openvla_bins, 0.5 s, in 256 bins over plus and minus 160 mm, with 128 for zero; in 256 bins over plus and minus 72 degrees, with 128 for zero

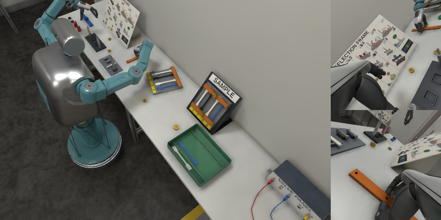R -209 -397 1812, -9 57 82, -54 -72 44, 8, tips 18 30 106, 18 63 108, 7 44 66. L -585 -709 1810, 0 55 83, -96 24 -15, 96, tips 15 12 123, 21 -106 124, 4 -106 125. Base. Camera 1281, 0 -56 -83

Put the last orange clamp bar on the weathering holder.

134 126 106 128 136 139 0 128 128 128 128 128 128 128 129 126 128 128 128 128 128 128 255 128 128 128 128 128 128 128 128 128 128 128 128
